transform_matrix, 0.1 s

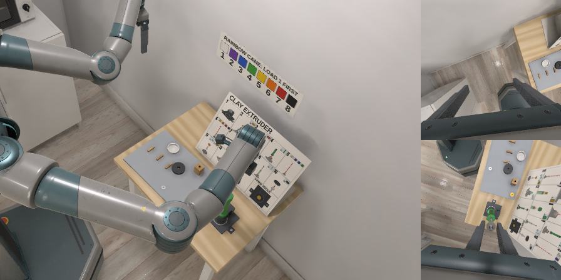R 678 -425 283, 0 0 -100, 93 37 0, 34. L 675 308 310, 0 0 -100, 0 -100 0, 128. Base. Camera 146 -857 1434, 39 44 -81, 85 -51 13
right matrix: -0.373 0.928 -0.004 0.678 0.928 0.373 0.000 -0.425 0.002 -0.004 -1.000 0.283; gripper: 0.034
left matrix: 1.000 0.000 -0.002 0.675 0.000 -1.000 0.002 0.308 -0.002 -0.002 -1.000 0.310; gripper: 0.128
base: 0.000 0.000 0.000

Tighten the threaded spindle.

right matrix: -0.375 0.927 -0.005 0.678 0.927 0.375 -0.004 -0.425 -0.002 -0.006 -1.000 0.284; gripper: 0.039
left matrix: 1.000 0.000 -0.001 0.675 0.000 -1.000 0.001 0.308 -0.001 -0.001 -1.000 0.310
